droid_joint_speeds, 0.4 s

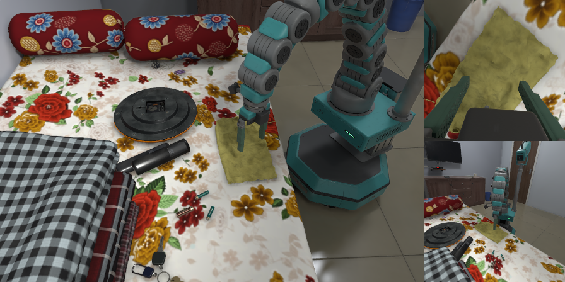R joints -13 9 4 20 -8 24 -87, 589 81 71, 0 0 -100, 99 15 0, 76. Torso joints 211. Camera 1035 641 771, -34 -62 -70, -87 49 -1

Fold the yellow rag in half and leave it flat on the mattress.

[0.01, 0.03, -0.09, -0.05, 0.19, 0.03, 0.68, 0.02, 0.000]
